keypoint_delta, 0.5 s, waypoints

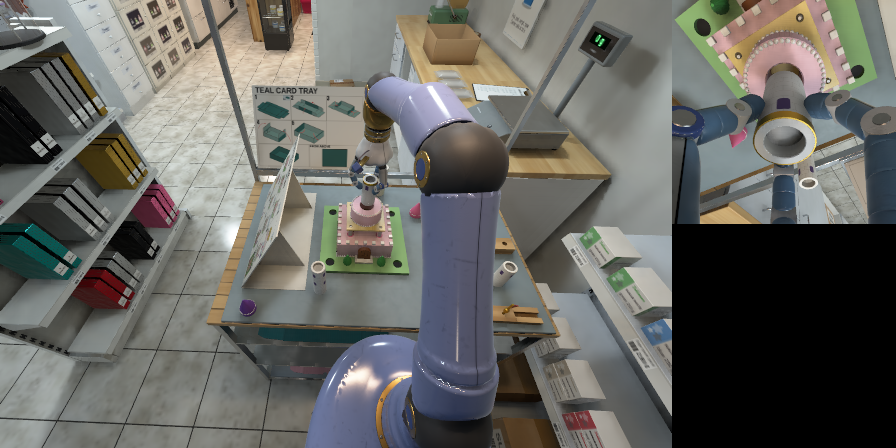R 94 501 561, -1 100 -1, -48 1 88, 34, tips 0 -25 146, 22 13 146, -22 12 146. Base. Camera 758, 0 77 64, 100 0 0

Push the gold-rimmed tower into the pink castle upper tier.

R499512497494500515507499489t500511495i484491493m514492494 B500500500
